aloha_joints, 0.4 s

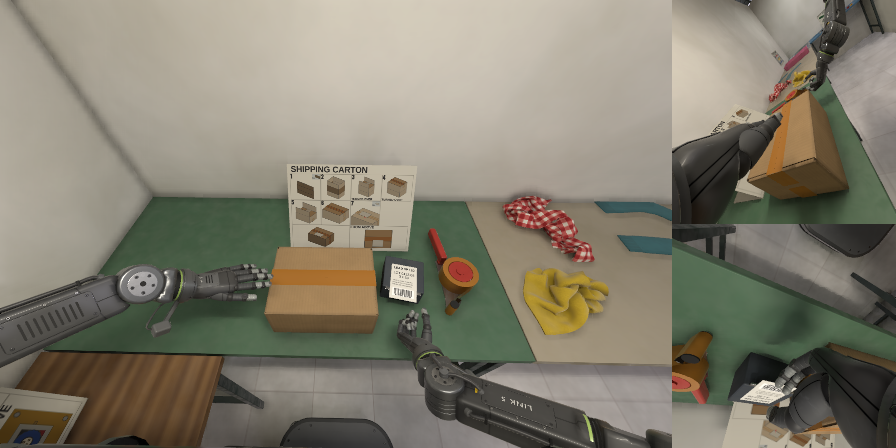R joints 5 51 -68 115 -41 -56 -53, 391 -205 894, 97 -24 0, 11 44 -89, 22, tips 13 22 104, 20 56 105, 5 56 105, -8 34 56, -18 33 51. L joints 18 76 -50 116 102 -30 -53, 384 233 975, 8 -17 -98, -42 89 -19, 25, tips 47 -87 62, 23 -121 81, 4 -129 85, -15 -122 81, -34 -103 72. Torso joints 870. Base. Camera 129 2 1538, 66 1 -75, 2 -100 0
[0.309, 1.330, -0.865, 2.025, 1.785, -0.529, -0.928, 0.31, 0.047, -0.087, 0.062, 0.023, -0.121, 0.081, 0.004, -0.129, 0.085, -0.015, -0.122, 0.081, -0.034, -0.103, 0.072, 0.087, 0.884, -1.195, 2.001, -0.720, -0.978, -0.925, 0.27, 0.013, 0.022, 0.104, 0.020, 0.056, 0.105, 0.005, 0.056, 0.105, -0.008, 0.034, 0.056, -0.018, 0.033, 0.051, 0.870, 0.000, 0.000, 0.000]

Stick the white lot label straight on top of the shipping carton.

[0.308, 1.330, -0.865, 2.025, 1.786, -0.529, -0.929, 0.31, 0.047, -0.087, 0.062, 0.023, -0.122, 0.080, 0.004, -0.129, 0.085, -0.015, -0.123, 0.081, -0.034, -0.103, 0.071, 0.175, 0.654, -1.289, 1.810, -0.629, -1.224, -1.361, 0.27, 0.013, 0.022, 0.105, 0.020, 0.057, 0.105, 0.005, 0.056, 0.105, -0.008, 0.034, 0.056, -0.018, 0.033, 0.051, 0.870, 0.000, 0.000, 0.000]
